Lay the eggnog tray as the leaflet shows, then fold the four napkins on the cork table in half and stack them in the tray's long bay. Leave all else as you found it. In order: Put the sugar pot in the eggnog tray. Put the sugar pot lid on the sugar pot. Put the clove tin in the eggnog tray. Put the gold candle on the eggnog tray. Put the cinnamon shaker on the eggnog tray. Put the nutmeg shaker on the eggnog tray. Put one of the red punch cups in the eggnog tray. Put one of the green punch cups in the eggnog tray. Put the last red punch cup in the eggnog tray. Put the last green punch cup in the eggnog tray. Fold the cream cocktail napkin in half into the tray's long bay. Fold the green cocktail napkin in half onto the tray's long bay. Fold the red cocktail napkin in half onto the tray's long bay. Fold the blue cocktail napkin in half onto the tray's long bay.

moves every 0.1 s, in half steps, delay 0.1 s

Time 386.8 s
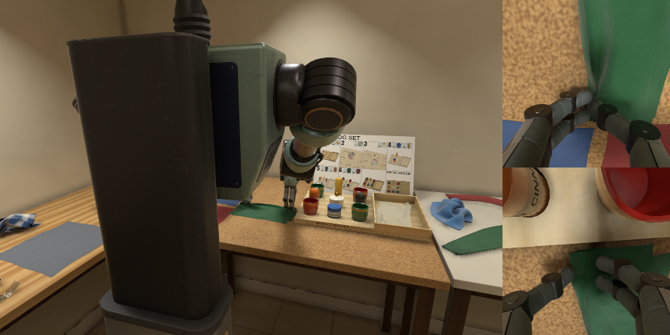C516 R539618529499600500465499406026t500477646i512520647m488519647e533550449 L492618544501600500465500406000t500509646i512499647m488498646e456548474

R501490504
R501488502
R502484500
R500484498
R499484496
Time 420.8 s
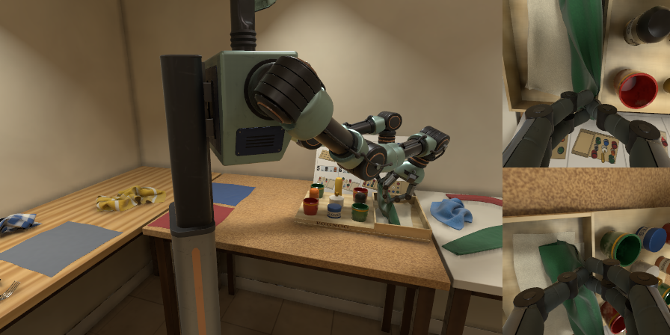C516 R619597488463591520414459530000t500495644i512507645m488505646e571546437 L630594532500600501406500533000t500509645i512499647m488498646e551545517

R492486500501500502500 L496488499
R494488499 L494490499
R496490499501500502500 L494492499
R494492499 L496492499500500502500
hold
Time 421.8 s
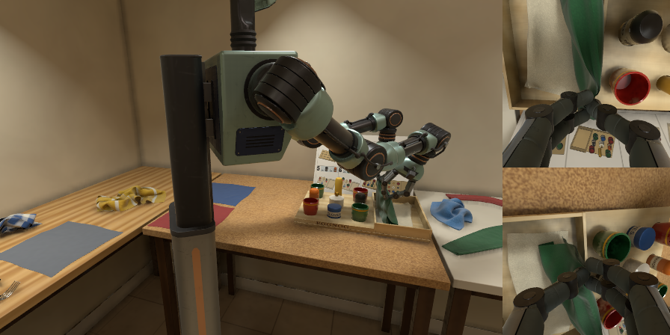C516 R617594489461590521415456529000t500495644i512507645m488505646e571546437 L629591533498600501406498533000t500509645i512499647m488498646e552543517

hold
hold
hold
hold
hold
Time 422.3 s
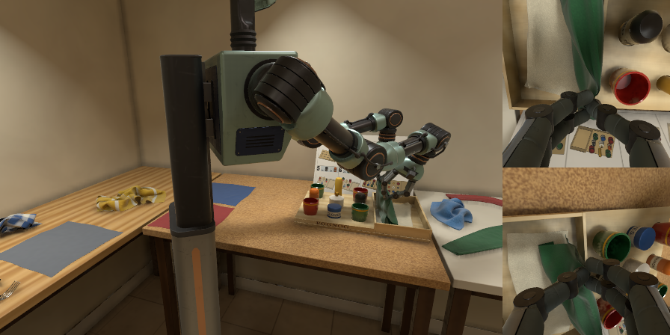C516 R617594489461590521415456529000t500495644i512507645m488505646e571546437 L629591533498600501406498533000t500509645i512499647m488498646e552543517

R496494499501500504500 L496496499
R494490500502500507500
R492486500504500509500 L496496499
R487482501505500512500 L494494499
R487482501507500512500 L494494499
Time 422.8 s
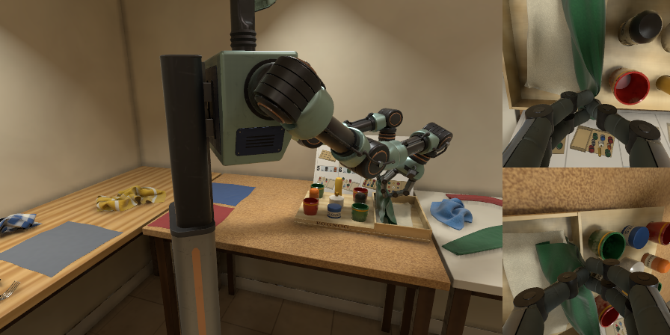C516 R616592489457588522417452529000t500495644i512507645m488505646e572544436 L629591533498600501406498533000t500509645i512499647m488498646e552544517

R487482501507500512500 L494494499
R487482501507500514500 L494494499
R487482501507500514500
R490484500507500512500 L496496499
R492486500508500510500 L496494499
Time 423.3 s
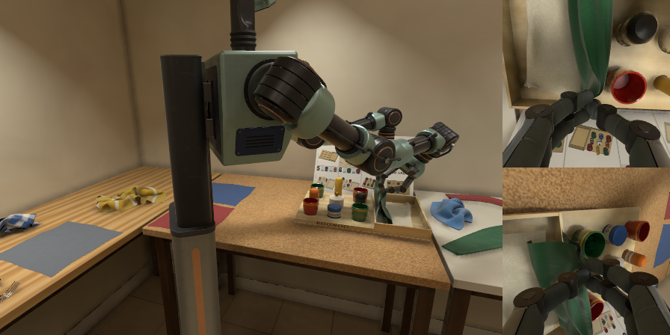C516 R614588490447580527424441525000t500495644i512507645m488505646e575542435 L628590533498600501406498533000t500509645i512499647m488498646e552544517

R492488500506500508500
R492492500502500507500
L498496500
hold
hold
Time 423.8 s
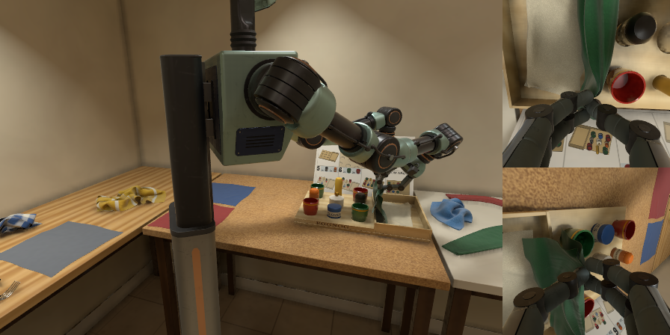C516 R612586491441575530428434523000t500495644i512507645m488505646e577540434 L628590533498600501406498533000t500509645i512499647m488498646e552544517

hold
hold
hold
hold
L496498499
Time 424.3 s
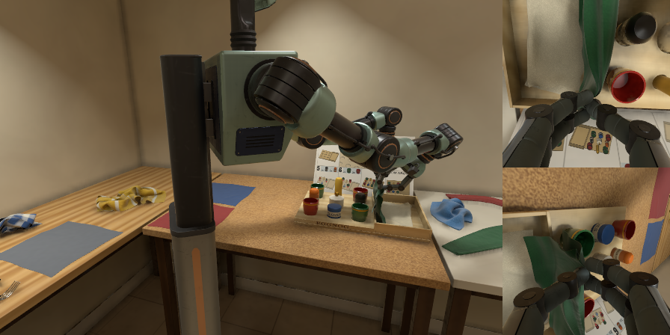C516 R612586491441575530428434523000t500495644i512507645m488505646e577540434 L628589533498600501406498533000t500509645i512499647m488498646e552544517

hold
hold
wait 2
R501496496501500496500 L499498498500500498500
R505496495500500494500 L500496498
R510498492498500491500 L503496497501500496500
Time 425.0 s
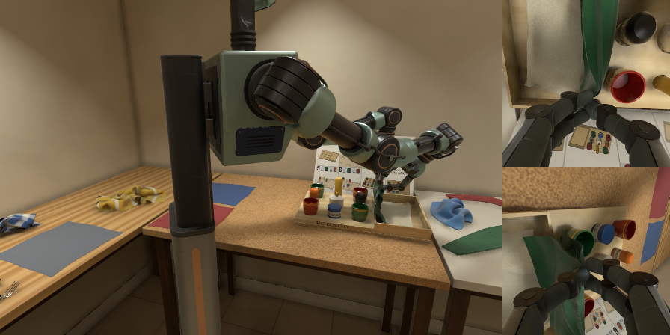C516 R613586491442576530427435523000t500495644i512507645m488505646e576540434 L628590533498600501406498533000t500509645i512499647m488498646e552544517

R515498491498500491500 L505496495
R517500490499502489500 L506498493499500496500
R519500488497502487500 L510498494500500494500
R517498490497500487500 L510498494500500494500
R517498490497500489500 L508496494501500494500
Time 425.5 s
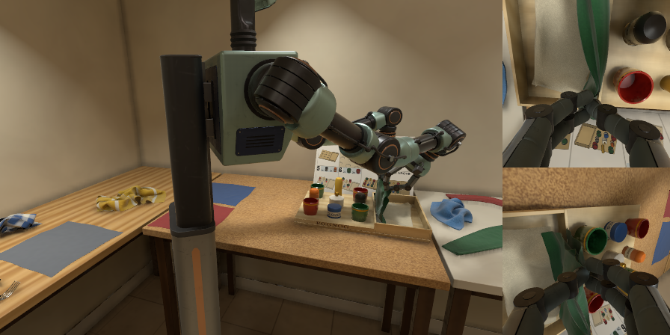C516 R618586489450581529422443525000t500495644i512507645m488505646e577541433 L631589532502600501405502533000t500509645i512499647m488498646e552544516

R517498490497502489500 L508496494501500494500
R519498490497502487500 L510498494499500496500
R519500490497500487500 L510498494499500496500
R516500492497500489500 L508498494
R514504493495500488500 L503502495
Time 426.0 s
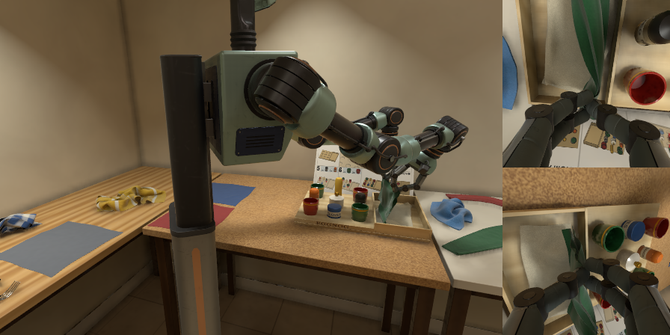C516 R624586486459587527416452527000t500495644i512507645m488505646e577541433 L634589531507600501406506532000t500509646i512499647m488498646e552544516

R510510494495500488500 L500504498
R501516496494500490500 L493504502
R492518500495500495500 L486502505500500502500
R484516504497500497500 L484502504
R480512505496500499500 L487500503499502504500
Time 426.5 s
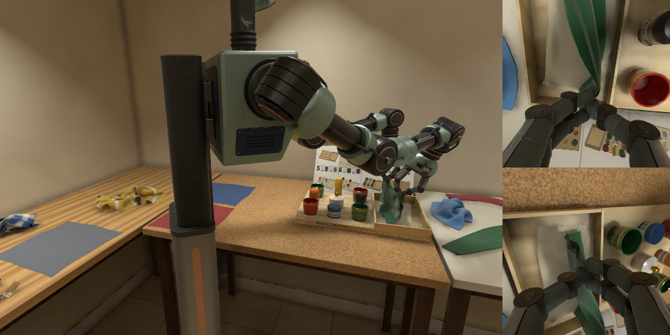C516 R626590485467591523413461529000t500495644i512507645m488505646e575542434 L634591531507600501406506532000t500509646i512499647m488498646e552544516

R476508506497500503500 L487500503501502504500
R476504506499500506500 L489498503501500504500
R478502505500500506500 L489500501
R478500505500498506500 L491498502499500504500
R480500505500498506500 L489500501499500504500
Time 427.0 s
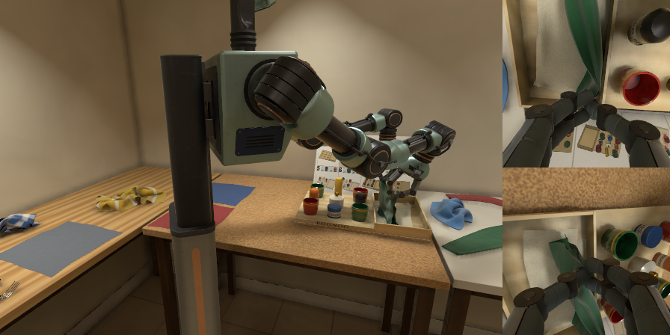C516 R621593487464591521414459530000t500495644i512507645m488505646e572544436 L631591532503600501406503533000t500509645i512499647m488498646e552545516

R483500504500500506500
R485500502 L492500500501500502500
R487500501500500502500
L496498499500500502500
hold
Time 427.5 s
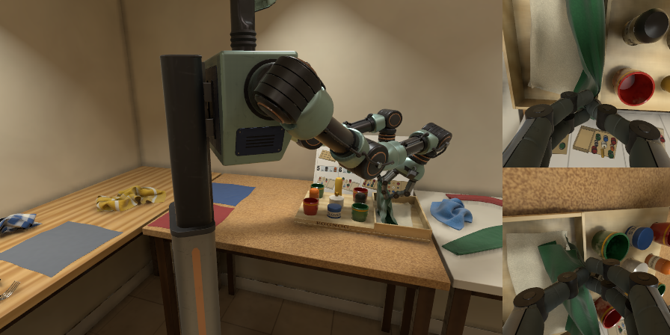C516 R617593489460589521416455529000t500495644i512507645m488505646e571545436 L630592532500600501406500533000t500509645i512499647m488498646e552545516

hold
hold
hold
hold
R499502498 L492500500
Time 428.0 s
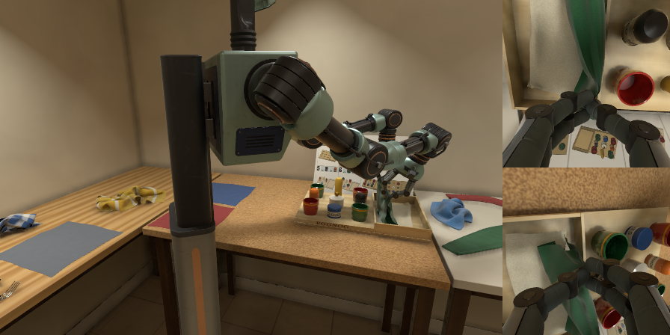C516 R617593489460589521416455529000t500495644i512507645m488505646e571545437 L630592532500600501406500533000t500509645i512499647m488498646e552544517

R500506498500500498500 L487502501502500500500
R500508498 L485506502
R501510496499500496500 L489510501
R503512495497500495500 L496514499
R505512495498500493500 L505514497500500498500
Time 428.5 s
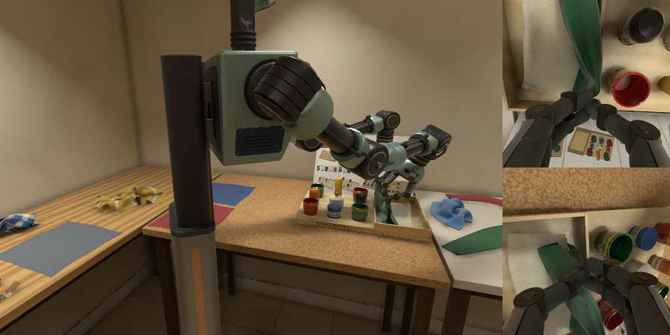C516 R618596488461590521415457529000t500495644i512507645m488505646e571545436 L628593533500600502406499533000t500509645i512499647m488498646e550547516

R507510496500500494500 L512512495501500496500
R508510494500500494500 L514510493501500494500
R510508492500500494500 L513508491500500492500
R510508494500500494500 L513508491500500492500
R510508494500500494500 L514508493500500492500
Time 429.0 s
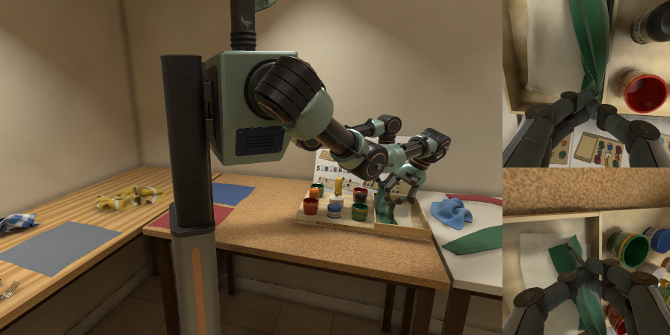C516 R621599487466592519413462530000t500495644i512507645m488505646e571546436 L631597532503600502406503533000t500509645i512499647m488498646e551546516

R510508494500502494500 L516508494500500492500
R510508492500502494500 L516508492500500492500
R510508492500500494500 L515508491500500492500
R510508494500500494500 L514508493500500492500
R510508494498500493500 L514508493500500492500
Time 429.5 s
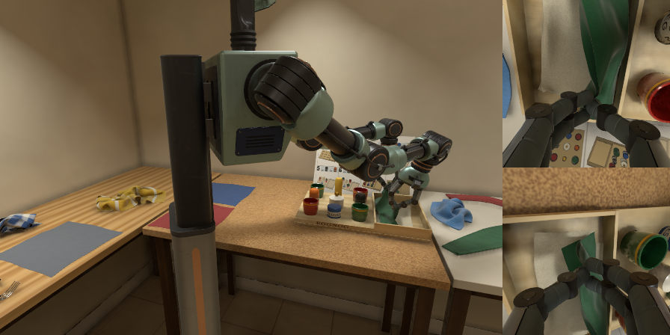C516 R624602486471594519411467530000t500495644i512507645m488505646e571546435 L636600530511599502406509533000t500509646i512499647m488498646e551546515

R510508494498500493500 L514508493500500492500
R510508494500500494500 L514508493500500492500
R510508494500500494500 L514508493500500492500
R508508494500502494500 L512510493500500494500
R508506494500502494500 L512508495501500494500
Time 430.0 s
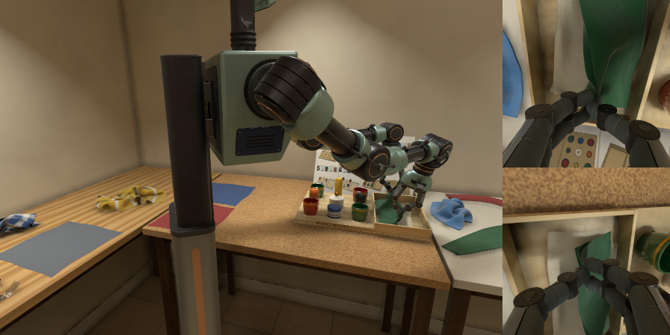C516 R628605485477596518409472531000t500495644i512507645m488505646e572546435 L641603529518598502407516533000t500509646i512499647m488498646e551545515

R508508494500500494500 L514508495502500492500
R510508494498500493500 L514510493500500492500
R510508494498500493500 L512510493500500492500
R508506494500500494500 L512508493502500492500
R508506494500500494500 L512508493502500492500
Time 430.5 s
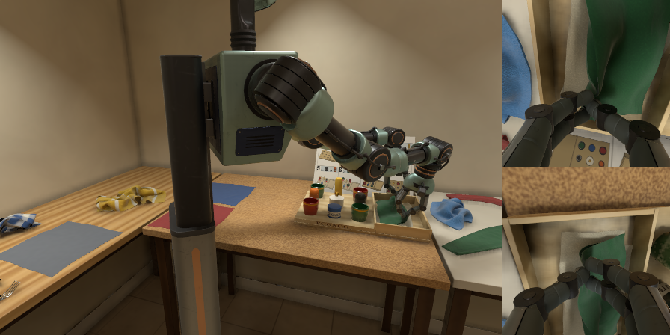C516 R631608484482597517408478532000t500495644i512507645m488505646e572546434 L646607527524597502408522533000t500509646i512499647m488498646e552544514

R505504495500500494500 L512506495500500494500
R505504495 L509506496500500494500
R503504497501500496500 L505504497
R503500497 L501502496501502496500
L500498498
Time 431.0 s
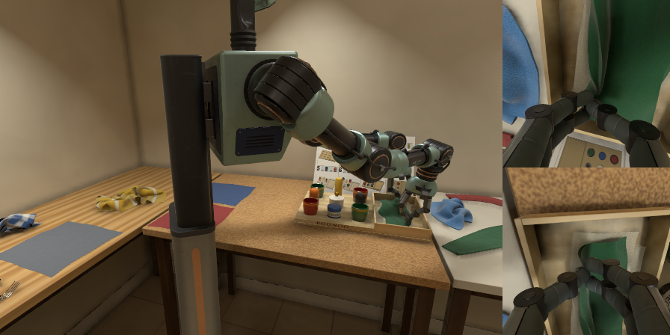C516 R634610483487598516407482532000t500495644i512507645m488505646e572547434 L649609526529596503409526533000t500509646i512499647m488498646e554541514

hold
R496498499
hold
hold
hold
L494496499
